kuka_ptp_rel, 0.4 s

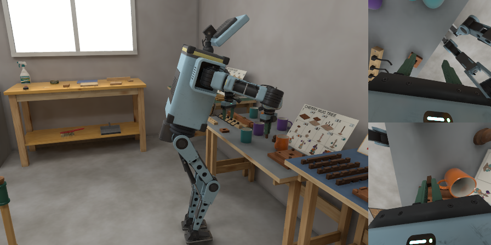R joints 91 32 -98 102 74 -77 -47, 436 -123 128, -1 1 -100, 87 50 0, 11. L joints 90 46 -106 140 60 -82 38, 257 170 147, -1 0 -100, -86 -51 0, 66. Torso joints 476. Base. Camera -258 -1728 706, 10 95 -29, 99 -10 0

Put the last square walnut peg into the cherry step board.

R: PTP_REL {A1 0.00, A2 0.05, A3 0.00, A4 0.06, A5 -0.02, A6 0.01, A7 0.01}
R: GRIP(0.0)
L: PTP_REL {A1 0.00, A2 -0.05, A3 0.00, A4 0.03, A5 -0.01, A6 -0.05, A7 0.07}
SET_base({forward 0.6, left -11.7, turn_left -3.04})
